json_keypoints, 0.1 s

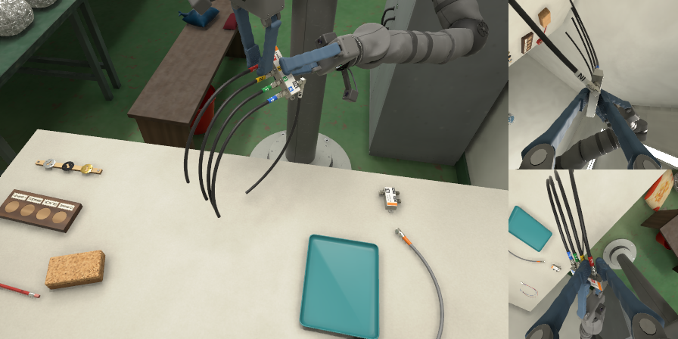R 653 -84 335, -5 4 -100, -64 -76 1, 11. L 632 -42 311, 67 -71 19, 35 53 77, 16. Camera 1228 13 753, -61 -13 -78, -16 99 -4
{"right": {"points": [659.5, -88.1, 455.1, 663.1, -71.8, 335.3, 643.1, -95.5, 335.5]}, "left": {"points": [550.8, 44.2, 288.7, 637.9, -31.9, 325.5, 625.3, -51.3, 297.3]}}

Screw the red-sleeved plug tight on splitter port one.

{"right": {"points": [659.7, -88.2, 454.3, 667.3, -66.7, 334.3, 638.4, -100.9, 334.7]}, "left": {"points": [551.3, 43.5, 288.8, 635.3, -36.8, 320.4, 628.4, -47.6, 304.8]}}
